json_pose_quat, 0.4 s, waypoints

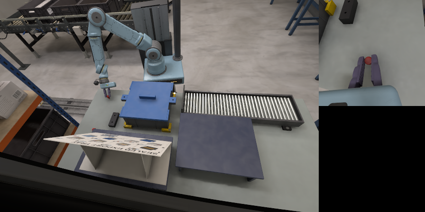R 332 -363 37, 78 8 -62, 9 -100 -1, 16. Base. Camera 1034 102 813, -59 -8 -80, 2 99 -12
{"arm": {"position": [0.332, -0.363, 0.037], "rotation": [0.025, -0.898, -0.036, -0.438], "gripper": 0.016}, "base": [0.000, 0.000, 0.000]}

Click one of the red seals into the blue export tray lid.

{"arm": {"position": [0.337, -0.355, 0.074], "gripper": 0.000}}
